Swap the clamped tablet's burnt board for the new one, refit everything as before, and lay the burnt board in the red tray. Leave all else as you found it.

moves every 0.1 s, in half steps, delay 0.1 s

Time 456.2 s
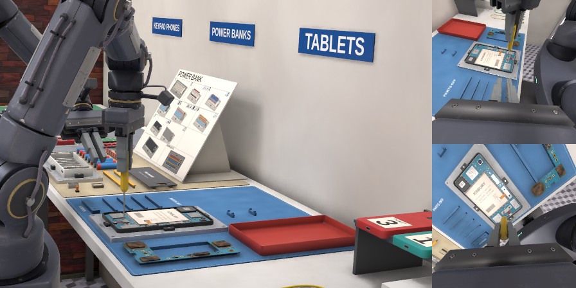C511 R460584610500600500480500402015e459496538 L442586642545563436418501443009e371493649

R497502499500452500500
R499504498501418502500
R499508496501440502500
R499510498502486499500
R497506499502544499500
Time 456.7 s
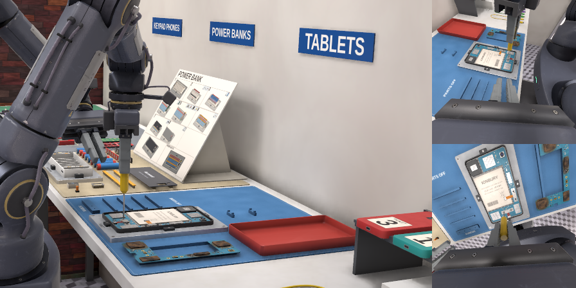C511 R460585610499600500521500402015e462497538 L442586642545563436418501443009e371493649

R499504498500590500500
R498504501500610500500
R498504501500614500500
R497504499500614500500
R499504496500612500500
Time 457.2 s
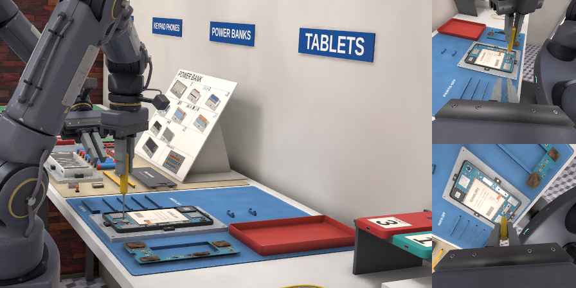C511 R460585610499600500441500419015e456494539 L442586642545563436418501443009e371493649

R499504496500616500500
R499504496500616500500
R499504498500614500500
R499504498500612500500
R499504498500614500500
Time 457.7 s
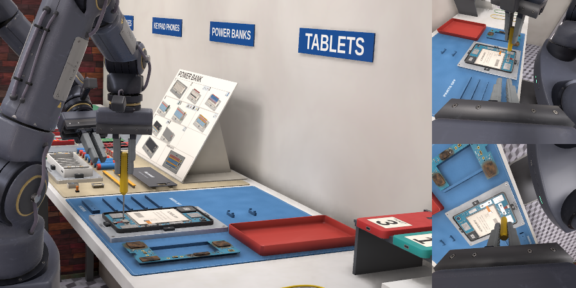C511 R460585610500600501401500512015e449492540 L442586642545563436418501443009e371493649

R499502498501604502500
R499496498501548502500
R497488497500486500500
R497488497502476499500
R499494498
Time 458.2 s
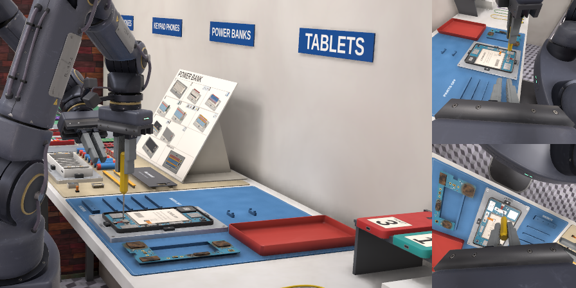C511 R460584610500600500415500553015e447492540 L442586642545563436418501443009e371493649

R499498498500498500500
hold
hold
R499488498 L499498498500500500531
R501480497500498500500
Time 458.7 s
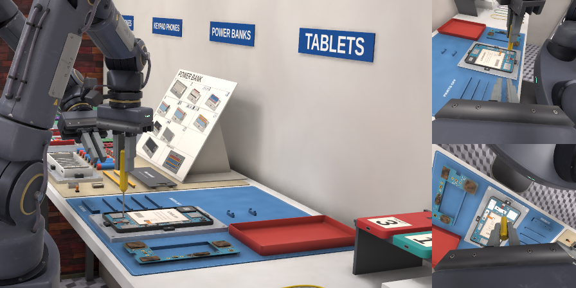C511 R460583610500600501414500551015e447492540 L442586642545563436418501443009e371493649

R506476500502490499500
R518476502506476498500 L500498496
R532470507512456498500 L518490491501502502500
R547462512520438497500 L539480485503506503500
R555468516531434497500 L563468481505508502500
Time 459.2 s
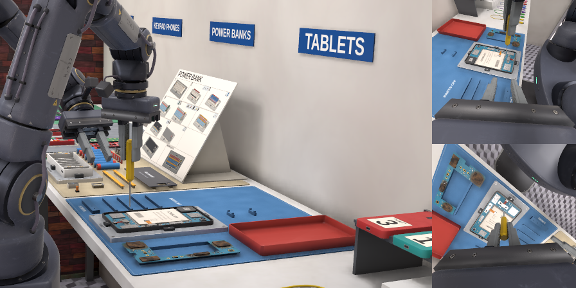C511 R466576612501600507404499527015e450492534 L445584641544563436417500444040e373493649

R556478518540438500500 L576460476505510502500
R554490520551446505500 L582458474505510502500
R549498523557454511500 L582458474505510502500
R546502519560460512500 L584458473505510502500
R542502516555464512500 L582460474507510502500
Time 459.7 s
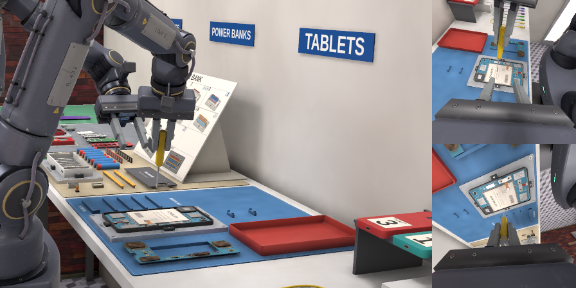C511 R481573618484587547403495475015e460496523 L467574635535568435412500452040e384493652

R529498510541474506500 L571468474504508500500
R517498506527484503500 L558480472503508501500
R506498504513492501500 L540506468
L524528466
L514532469
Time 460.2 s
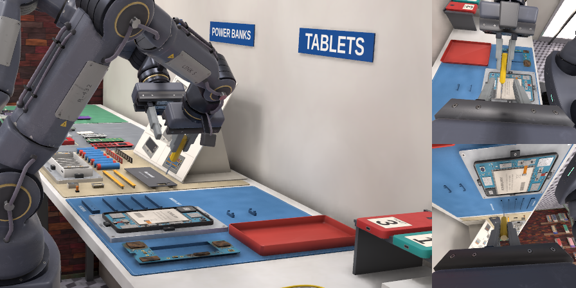C511 R487573620470570565409500458015e468501520 L483571627530570435409500458040e397495653

L512526474
L507522478
L505518483502500499500
L503508490
hold
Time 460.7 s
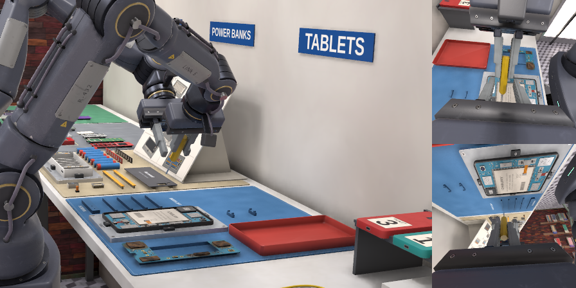C511 R487573620470570565409500458015e468501520 L486577622530571436409500458040e401496653

hold
hold
L497500499
hold
R497500499
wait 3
L497498499500500500460
hold
hold
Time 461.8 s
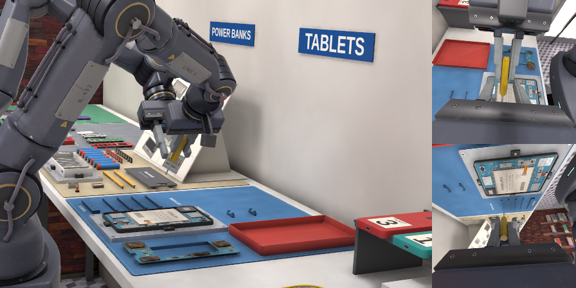C511 R487573620470570565409500458015e468501520 L486577621530571436409500458040e401496653

hold
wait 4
R498498501500500500521
hold
hold
hold
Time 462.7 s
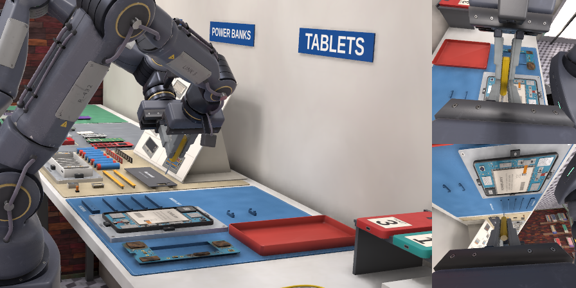C511 R487573620470570565409500458015e468501520 L486577621530571436409500458015e401496653

hold
hold
hold
hold
R506482481
R515466460497500499500
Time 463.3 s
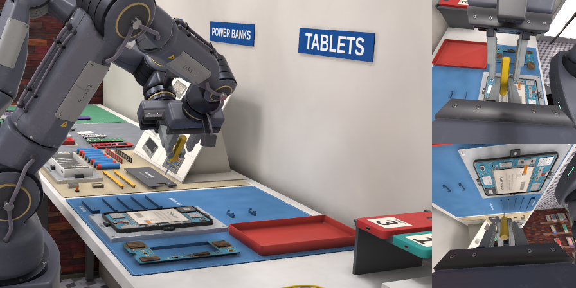C511 R487573620470570565409500458036e467500519 L486577621530571436409500458015e401496653

R524470438490500495500
R527494422479500491500 L500500500502502499500
R526528414469500486500 L508502505506512498500
R522558411461500480500 L519506512513524495500
R522570409456500480500 L530512519521536492500
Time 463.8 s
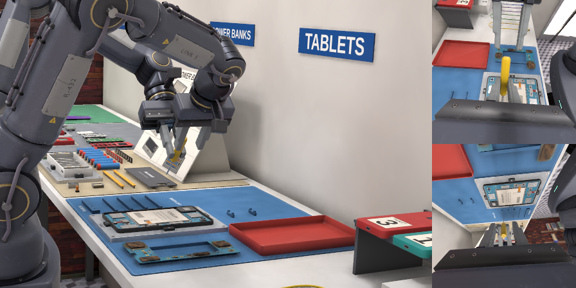C511 R494573601477583551409500458036e459497514 L488578622527572436407503464015e405497653

R522570411456500480500 L535514521524544491500
R522570409456498478500 L538514522526548490500
R522570409456498478500 L539514524528548490500
R517568425461500482500 L537514525528548490500
R513568442472500487500 L538514527528548490500
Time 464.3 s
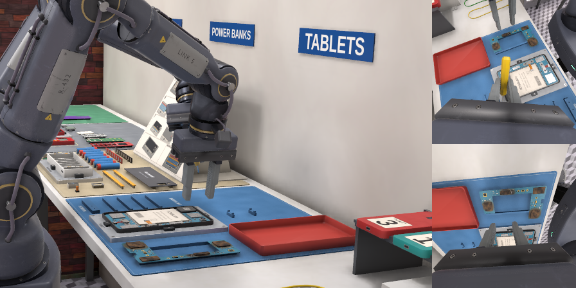C511 R501594574495599510409500457036e459496517 L499582629506586450402515514015e422504652

R510568462482500492500 L540514528526548490500
R505562479489500493500 L542514527526548490500
R499546492 L541514525526548488500
R497532497 L541512525527548488500
R497516499 L540512528528548490500
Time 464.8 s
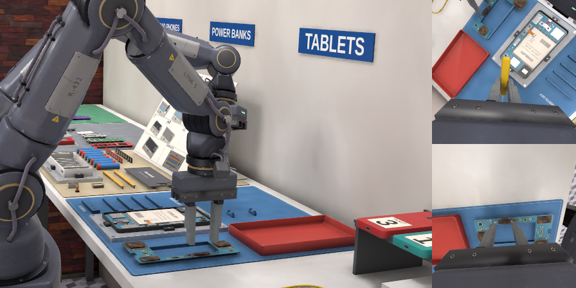C511 R502608569500600500410500457036e465499522 L510586636498595470418515556015e436513647

L543514529528548490500
R498498501 L545520528528548490500
L539528526524544491500
L530546519519534493500
L520562514512522493500
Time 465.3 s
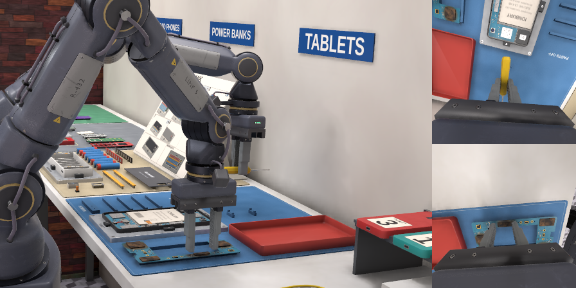C511 R502610569500600500410500457036e466499522 L523594644499600497454502588015e446521642

L509566507507510495500
L501558504
L498544501500500500500
L497532499
L497518499
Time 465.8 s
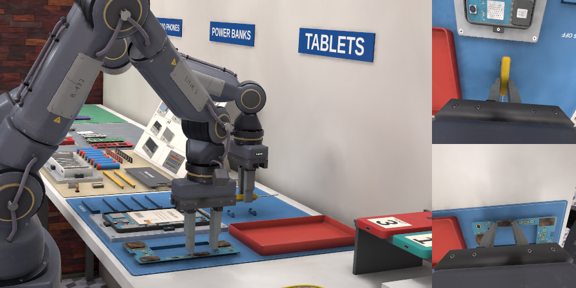C511 R502610569500600500410500457036e466499522 L524608645500600500458500591015e449526642

hold
hold
hold
hold
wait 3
R497506499498502501500 L498506501
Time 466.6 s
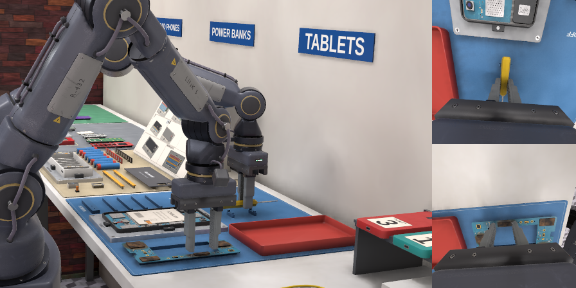C511 R502610569500600500409500458036e466499522 L524610645500600500458500591015e449526642

R497510499 L498514501
R500510500 L498514501
R497508499 L497508499
hold
R498500501
